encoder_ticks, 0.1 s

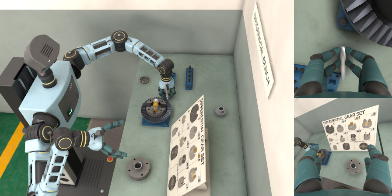R joints 23 63 22 141 -99 83 -44, 435 -247 311, 80 37 -48, 22 -92 -33, 112, tips 19 -66 131, 19 66 131, -19 66 131, -19 -66 131. L joints 96 41 -107 75 -82 79 -136, 564 256 21, 0 0 -100, -98 -21 0, 8, tips 19 12 130, 19 -12 130, -19 -12 130, -19 12 130. Torso joints 612. Base. Camera 698 -809 1223, -16 64 -75, 99 14 -8
2306,2764,2300,3651,916,2998,1543,112,19,-66,131,19,66,131,-19,66,131,-19,-66,131,3146,2514,831,2903,1117,2943,506,8,19,12,130,19,-12,130,-19,-12,130,-19,12,130,612,0,0,2048

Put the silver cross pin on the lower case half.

2306,2763,2301,3652,917,2999,1543,112,19,-66,131,19,66,131,-19,66,131,-19,-66,131,3188,2523,842,2916,1134,2988,666,0,19,1,126,19,4,123,-19,3,123,-19,-3,123,612,0,0,2048
